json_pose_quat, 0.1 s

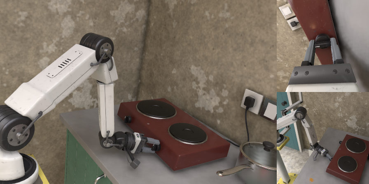R 623 39 46, 92 -31 -23, -16 23 -96, 33. Camera -20 -653 618, 57 74 -36, 81 -56 13
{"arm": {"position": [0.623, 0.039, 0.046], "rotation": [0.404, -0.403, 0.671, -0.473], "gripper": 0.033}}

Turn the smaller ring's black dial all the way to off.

{"arm": {"position": [0.624, 0.037, 0.045], "rotation": [0.410, -0.480, 0.604, -0.487], "gripper": 0.022}}
